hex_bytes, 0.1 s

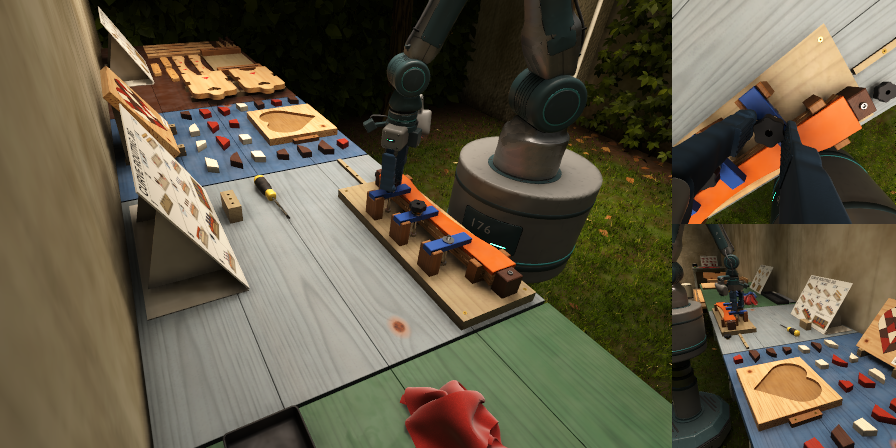R 155 491 890, 0 100 0, 46 0 89, 35. Base. Camera 597, 2 58 82, 100 -3 0

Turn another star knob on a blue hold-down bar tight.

7D67FE80280080EAD9FFF800800800
